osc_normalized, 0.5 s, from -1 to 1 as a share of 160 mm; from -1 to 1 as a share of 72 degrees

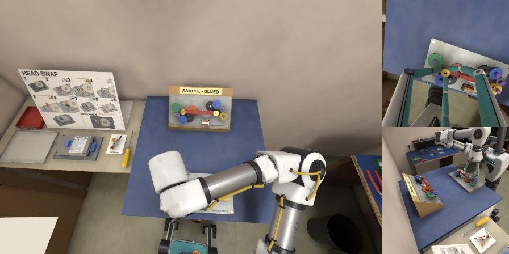R 379 69 72, 0 0 -100, -12 -99 0, 20, tips 0 -16 198, 14 7 199, -15 9 199. Base. Camera 298 5 741, 47 6 -88, 13 -99 0

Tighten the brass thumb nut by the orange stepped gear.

[-0.004, 0.000, 0.005, -0.001, 0.003, -0.784, 0.94, 0.000, 0.000, 0.000, -0.009, 0.006, 0.000, 0.000, 0.000, 0.000, 0.000, 0.000, 0.000]
